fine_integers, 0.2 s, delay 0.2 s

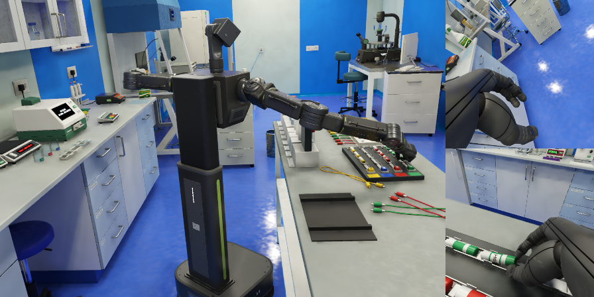R 325 -747 40, 44 37 -82, 64 -77 0, 3, tips 13 29 104, 14 50 105, 5 37 55, -9 35 48, -18 34 44. L 280 531 135, 0 1 -100, -67 -74 0, 36, tips 13 -15 105, 20 -64 105, 6 -64 105, -8 -34 55, -18 -33 50. Base. Camera -1220 -1184 614, 69 64 -32, 66 -75 -6
32481,-74689,4016,-26506,-9523,-8280,272,1302,2855,10394,1365,5032,10486,526,3742,5462,-885,3513,4832,-1818,3447,4393,28000,53145,13517,-29252,11353,77,3591,1284,-1506,10472,1996,-6363,10548,568,-6350,10521,-815,-3432,5490,-1828,-3306,4969,0,0,0

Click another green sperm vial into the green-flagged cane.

32520,-74631,3903,-26509,-9530,-8264,464,1304,2665,10398,1348,5213,10492,523,3741,5450,-900,3530,4816,-1784,3448,4382,28018,53146,13514,-29261,11355,65,3589,1265,-1513,10490,1999,-6359,10550,566,-6436,10546,-815,-3433,5503,-1815,-3306,4973,-10,-10,0
